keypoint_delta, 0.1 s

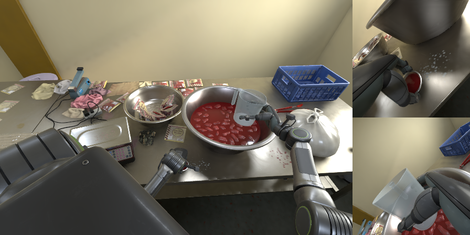R 345 530 605, -83 21 51, 52 0 85, 106, tips 18 -10 148, 25 115 149, 5 113 149, -15 112 145, -33 107 130. L 29 808 461, 0 100 0, -20 0 -98, 54, tips 17 -20 148, 29 -92 149, 8 -91 149, -12 -50 67, -26 -49 61. Camera 830, 0 69 72, 100 0 0

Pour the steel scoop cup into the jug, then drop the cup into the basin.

R500499500508501513492501486t498527504i500482502m501487500r500495501l500499501 L500498500503500515497500486t501480497i499510499m500510498r500500499l500499499
